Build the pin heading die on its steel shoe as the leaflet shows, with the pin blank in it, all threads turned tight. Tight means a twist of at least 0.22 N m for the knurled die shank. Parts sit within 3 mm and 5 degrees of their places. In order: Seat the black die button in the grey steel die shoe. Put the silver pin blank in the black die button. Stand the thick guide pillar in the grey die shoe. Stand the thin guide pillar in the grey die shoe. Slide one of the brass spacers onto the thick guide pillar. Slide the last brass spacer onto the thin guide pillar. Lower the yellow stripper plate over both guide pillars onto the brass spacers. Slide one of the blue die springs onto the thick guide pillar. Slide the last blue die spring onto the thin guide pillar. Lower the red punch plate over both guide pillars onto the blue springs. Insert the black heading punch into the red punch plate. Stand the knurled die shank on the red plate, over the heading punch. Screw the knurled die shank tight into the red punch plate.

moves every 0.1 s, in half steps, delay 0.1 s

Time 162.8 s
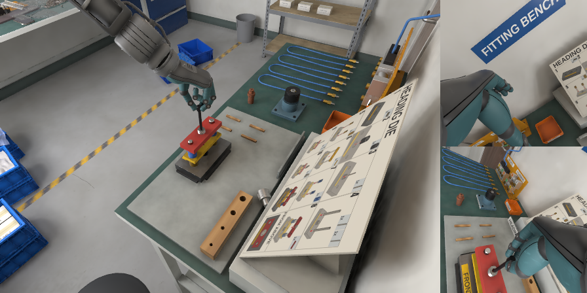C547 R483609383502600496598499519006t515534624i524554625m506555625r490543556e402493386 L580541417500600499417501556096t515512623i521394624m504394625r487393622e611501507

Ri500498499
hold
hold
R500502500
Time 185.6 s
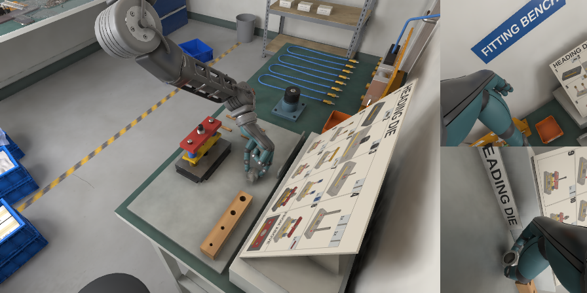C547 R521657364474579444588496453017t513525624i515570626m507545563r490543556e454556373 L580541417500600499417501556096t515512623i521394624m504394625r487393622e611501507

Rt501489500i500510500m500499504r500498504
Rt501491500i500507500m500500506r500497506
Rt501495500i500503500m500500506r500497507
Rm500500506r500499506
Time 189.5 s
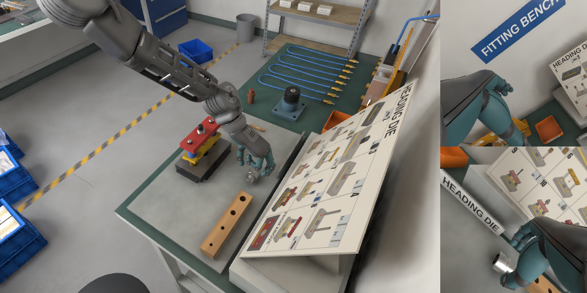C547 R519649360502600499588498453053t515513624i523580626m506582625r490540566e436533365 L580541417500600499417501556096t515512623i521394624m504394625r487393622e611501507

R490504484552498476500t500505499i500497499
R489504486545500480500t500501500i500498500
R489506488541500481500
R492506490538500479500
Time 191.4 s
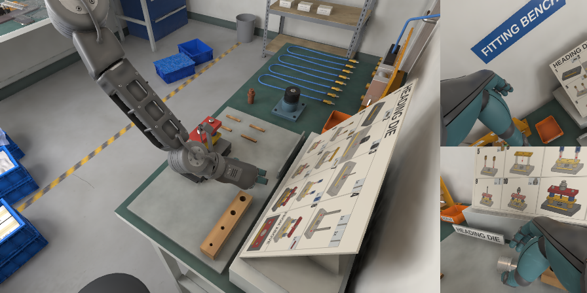C547 R517649357529579555588500453047t515516624i523577626m506578625r490540566e434544372 L580541417500600499417501556096t515512623i521394624m504394625r487393622e611501507

R523524522500490500500
R521538520500490500500e526540515
R508542508
R498530502
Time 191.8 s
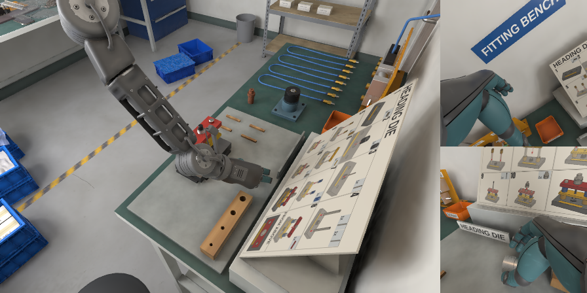C547 R521655360525579556591500459047t515516624i523577626m506578625r490540566e439552374 L580541417500600499417501556096t515512623i521394624m504394625r487393622e611502507

hold
hold
hold
Rt500505500i500494500m500495500
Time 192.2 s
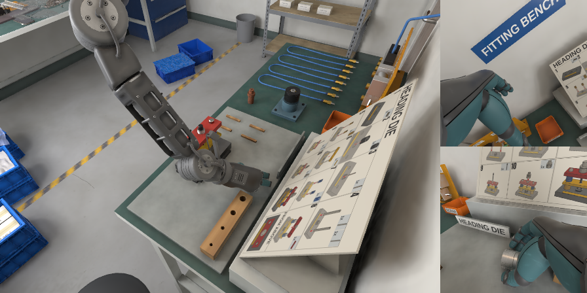C547 R520658360525579556591500459047t515516624i523577626m506578625r490540566e440553375 L580541417500600499417501556096t515512623i521394624m504394625r487393622e611502507

hold
R502500498i500494500m500495500
Rt500504500i500494500m500495500
Rt500504500i500494500m500495500
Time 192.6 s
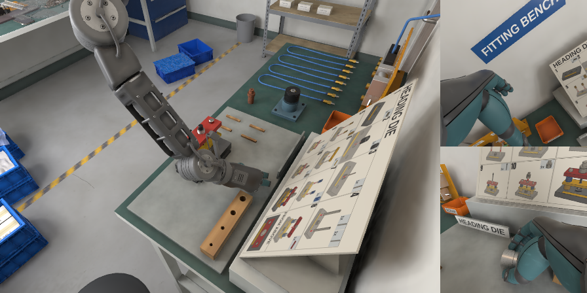C547 R520658360525579556591500459035t515521624i523570626m506572625r490540566e440553375 L580541417500600499417501556096t515512623i521394624m504394625r487393622e611502507

Rt500504500i500494500m500495500
Rt500499500i500499500m500495500
Rm500495500
Rt500502500i500496499m500499500
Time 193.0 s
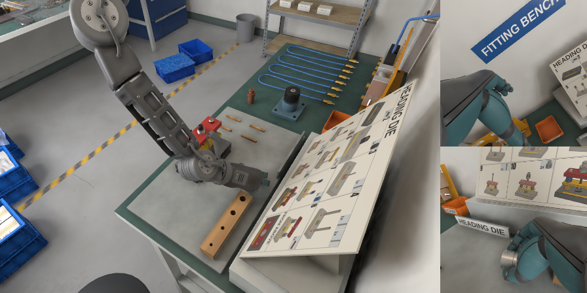C547 R521658360525579556591500459031t515521625i524568626m506566626r490540566e440553375 L580541417500600499417501556096t515512623i521394624m504394625r487393622e611502507

Rt501513497i499492498m500497498r500500499
Rt501521495i499489497m500494497r500500497
Rt502526493i498487496m499491496
Rt502524493m499490496r500500497
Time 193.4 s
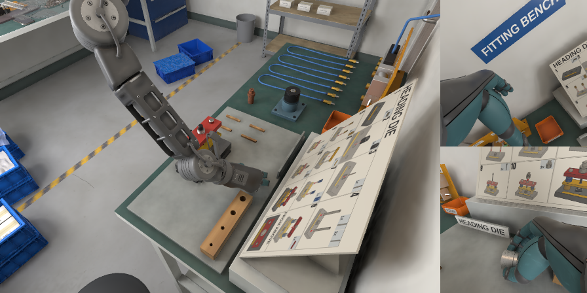C547 R520658360525579556591500459027t514523624i524566626m506566625r490540563e440553375 L580541417500600499417501556096t515512623i521394624m504394625r487393622e611502507

Rr500500497
hold
Ri499486496r500500497
hold
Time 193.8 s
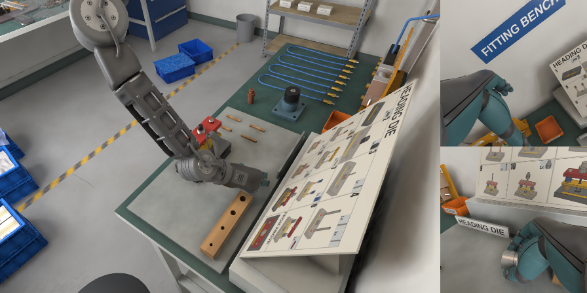C547 R520657360525579556591500459027t514524624i524566626m506566625r490540560e440553375 L580541417500600499417501556096t515512623i521394624m504394625r487393622e611502507

R500498502r500501497
R500480502498500500500
R497458503494502501500
R483440506481504508500t504523493r500501499
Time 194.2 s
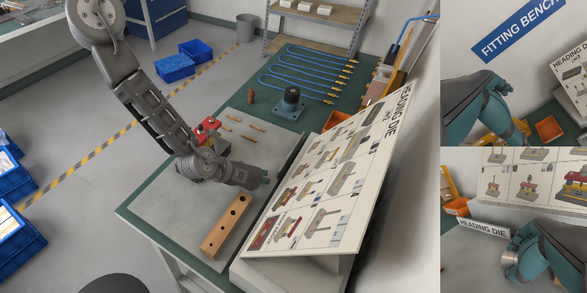C547 R520653360525580555591500458027t514524624i525565626m506566625r490541557e437549373 L580541417500600499417501556096t515512623i521394624m504394625r487393622e611502507

R469434519467504516500
R463426529458504522500
R463418535452504525500i497487496r500501499
R459412538446504526500
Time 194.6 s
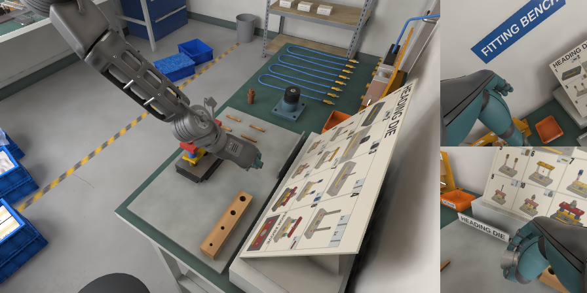C547 R513639365513595528589501455027t515524624i524566626m506566625r490542556e427525367 L580541417500600499417501556096t515512623i521394624m504394625r487393622e611502507

R451412539443506529500
R448416544443506531500
R452422543444506533500
R454440543442506533500
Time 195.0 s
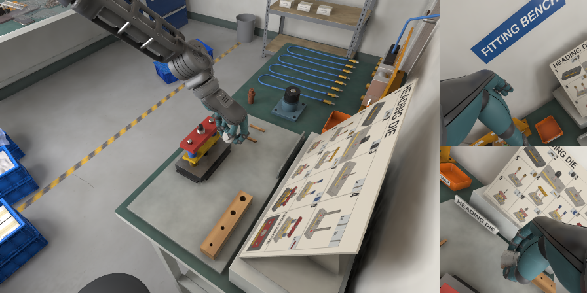C547 R501621372492599486587500451027t515524624i523566626m506566625r490543556e424508366 L580541417500600499417501556096t515512623i521394624m504394625r487393622e611502507

R452468541442506535500
R454494541442506535500
R454516541444506535500
R459526538450506532500
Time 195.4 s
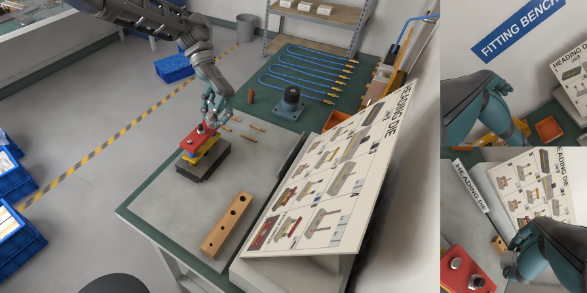C547 R489617378468579448585500447027t516524624i523566626m506566625r490543556e425527369 L580541417500600499417501556096t515512623i521394624m504394625r487393622e611502507

R468526530461506527500
R480518519473504518500
R492510508
R498504502497500503500
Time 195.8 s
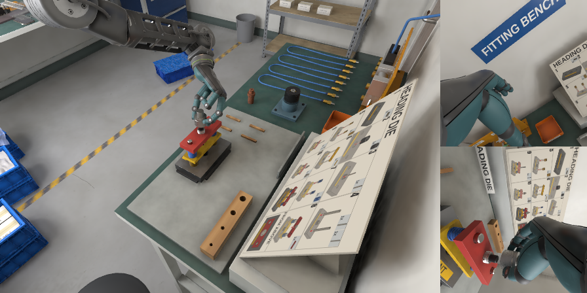C547 R484621382456562435583500444027t516524624i523566626m506566625r490543556e427542375 L580541417500600499417501556096t515512623i521394624m504394625r487393622e611502507

R500500500t501523494i498486496
hold
R500500500
R500504502502500500500
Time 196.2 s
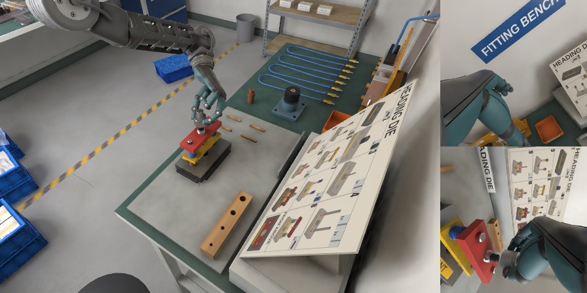C547 R484621382456561435583501445027t516524624i523566626m506566625r490543556e427543375 L580541417500600499417501556096t515512623i521394624m504394625r487393622e611502507

R499506504504500499500
R499506504504500499500
R498506502
R500508502502500500500
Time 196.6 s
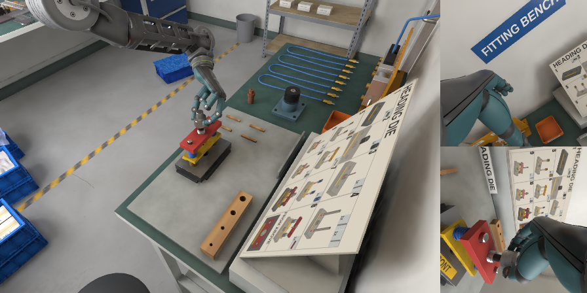C547 R484622383456563436583501445027t516524624i523566626m506566625r490543556e426543375 L580541417500600499417501556096t515512623i521394624m504394625r487393622e611502507

R501510504
R500510502502500500500
R500510500t500523493
R500510500
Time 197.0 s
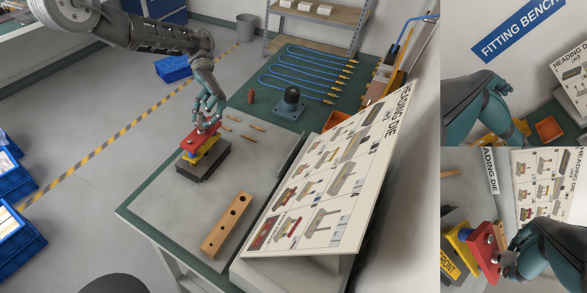C547 R484625383456564437583502445027t515524624i523566626m506566625r490543556e427544376 L580541417500600499417501556096t515512623i521394624m504394625r487393622e611502507

R500510500
R500510500
R500510500
R500512500
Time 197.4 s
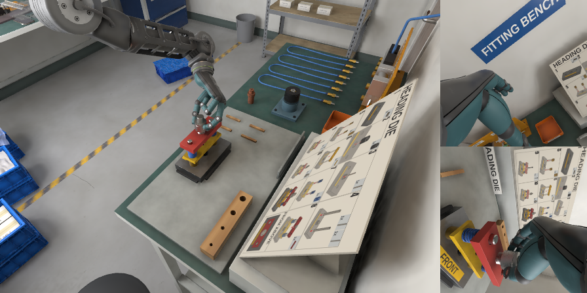C547 R484627383456564437583502445027t514524624i523566626m506566625r490543556e427545377 L580541417500600499417501556096t515512623i521394624m504394625r487393622e611502507

R500510500
R500500500
hold
hold
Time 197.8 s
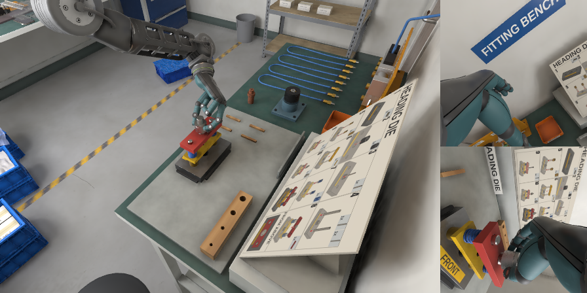C547 R484628383457564437583502445027t514523624i523566626m506566625r490543556e427545377 L580541417500600499417501556096t515512623i521394624m504394625r487393622e611502507

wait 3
Rt502521494i499487496m500492497
Rt501510498i500494499m500496499
Rt500499500i500501500m500501500
Rt500498500i499503500m500503500
Rt500496500i499505500m500505500
Rt500489499i500515499m500513500r500499503
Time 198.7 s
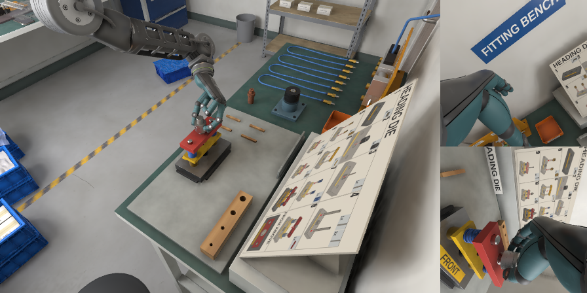C547 R484628383456564437583502445032t514521624i523568626m506568625r490543556e427545377 L580541417500600499417501556096t515512623i521394624m504394625r487393622e611502507

R500500500i501513499r500499505
Rt501495500i501508499r500499506
Ri501501500r500499506
Rm501501500r500499505
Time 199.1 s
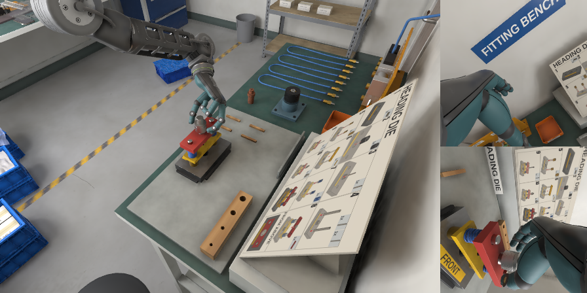C547 R484628383456564437583502445054t515512624i523581625m506580625r490541561e427545377 L580541417500600499417501556096t515512623i521394624m504394625r487393622e611502507

Rt500501500
Rt500501500
Rr500500501
R498498500505488497500
